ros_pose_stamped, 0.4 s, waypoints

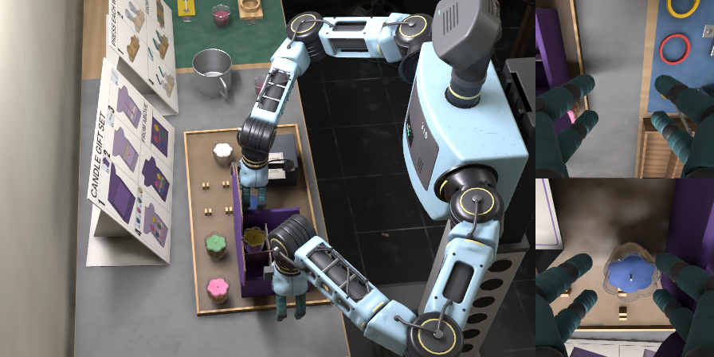R 453 -112 69, 7 0 -100, 0 100 0, 52, tips 19 -35 131, 19 34 131, -19 35 131, -19 -34 131. L 417 249 197, 0 0 -100, 0 100 0, 50, tips 19 33 131, 19 -33 131, -19 -33 131, -19 33 131. Base. Camera 588 1082 1663, -9 -61 -79, -99 11 2
right_pose: {position: {x: 0.4526, y: -0.1123, z: 0.0691}, orientation: {x: 0.000, y: 0.999, z: -0.001, w: 0.033}}
right_gripper: {position: 0.0519}
right_thumb: {thumb_x: 0.0188, thumb_y: -0.0346, thumb_z: 0.1305}
right_index: {index_x: 0.0186, index_y: 0.0335, index_z: 0.1307}
right_middle: {middle_x: -0.0186, middle_y: 0.0347, middle_z: 0.1309}
right_ring: {ring_x: -0.0186, ring_y: -0.0343, ring_z: 0.1307}
left_pose: {position: {x: 0.4171, y: 0.2487, z: 0.1969}, orientation: {x: -0.002, y: 1.000, z: -0.002, w: 0.002}}
left_gripper: {position: 0.0496}
left_thumb: {thumb_x: 0.0186, thumb_y: 0.0327, thumb_z: 0.1309}
left_index: {index_x: 0.0186, index_y: -0.0330, index_z: 0.1312}
left_middle: {middle_x: -0.0186, middle_y: -0.0330, middle_z: 0.1313}
left_ring: {ring_x: -0.0186, ring_y: 0.0332, ring_z: 0.1310}
base: {forward: 0.0000, left: 0.0000, turn_left: 0.000}

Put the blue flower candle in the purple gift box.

right_pose: {position: {x: 0.4522, y: -0.1118, z: 0.0617}, orientation: {x: 0.000, y: 0.999, z: -0.001, w: 0.034}}
right_gripper: {position: 0.0480}
right_thumb: {thumb_x: 0.0188, thumb_y: -0.0295, thumb_z: 0.1305}
right_index: {index_x: 0.0186, index_y: 0.0298, index_z: 0.1308}
right_middle: {middle_x: -0.0186, middle_y: 0.0298, middle_z: 0.1309}
right_ring: {ring_x: -0.0186, ring_y: -0.0293, ring_z: 0.1307}
left_pose: {position: {x: 0.4172, y: 0.2488, z: 0.1967}, orientation: {x: -0.003, y: 1.000, z: -0.002, w: 0.002}}
left_gripper: {position: 0.0497}
left_index: {index_x: 0.0186, index_y: -0.0331, index_z: 0.1311}
left_middle: {middle_x: -0.0186, middle_y: -0.0331, middle_z: 0.1312}
left_ring: {ring_x: -0.0186, ring_y: 0.0326, ring_z: 0.1309}
base: {forward: -0.0001, left: 0.0001, turn_left: 0.000}
